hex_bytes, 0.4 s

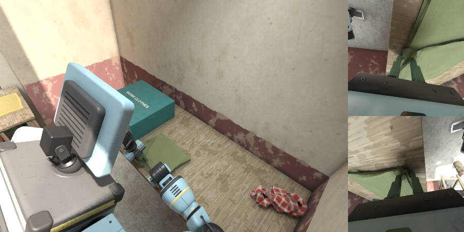R -57 892 515, -4 90 42, -75 25 -61, 26. L -154 887 609, 43 90 -5, 63 -25 74, 26. Base. Camera 924, 1 66 75, 100 -2 0

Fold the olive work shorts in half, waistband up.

7F29167996697ED802C357F66E67969A47EA807C41800800800
